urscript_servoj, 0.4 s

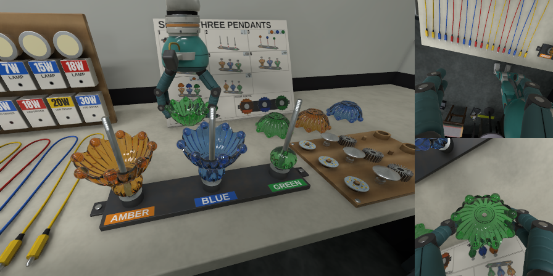R joints 96 39 -86 73 95 -77 -9, 551 -99 85, 0 0 -100, 45 89 0, 78, tips 0 -51 145, 12 45 146, -12 45 146. L joints 10 125 10 117 -55 82 -55, 335 372 292, 0 0 -100, 7 -100 0, 126, tips 0 75 145, 12 -74 147, -12 -74 147. Torso joints 471. Base. Head -18 32. Camera 193 -27 242, 80 -26 -53, -31 -95 0
servoj([1.6829, 0.6824, -1.5082, 1.2798, 1.6631, -1.3456, -0.1651]) # right
rq_move(96) # right
set_thumb([0.000, -0.051, 0.145]) # right
set_index([0.012, 0.045, 0.146]) # right
set_middle([-0.012, 0.045, 0.146]) # right
servoj([0.1803, 2.1840, 0.1796, 2.0337, -0.9615, 1.4248, -0.9669]) # left
rq_move(0) # left
set_thumb([0.000, 0.075, 0.145]) # left
set_index([0.012, -0.074, 0.147]) # left
set_middle([-0.012, -0.074, 0.147]) # left
set_torso([0.471])
set_base([0.000, 0.000, 0.0000])
set_head([-0.3117, 0.5633])

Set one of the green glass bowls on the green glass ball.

servoj([1.7665, 0.9458, -1.4947, 1.6480, 1.7246, -1.3971, -0.0446]) # right
rq_move(127) # right
set_thumb([0.000, -0.037, 0.145]) # right
set_index([0.012, 0.033, 0.145]) # right
set_middle([-0.012, 0.032, 0.146]) # right
servoj([0.1913, 2.1799, 0.1766, 2.0349, -0.9634, 1.4305, -0.9643]) # left
set_base([0.000, 0.000, -0.0002])
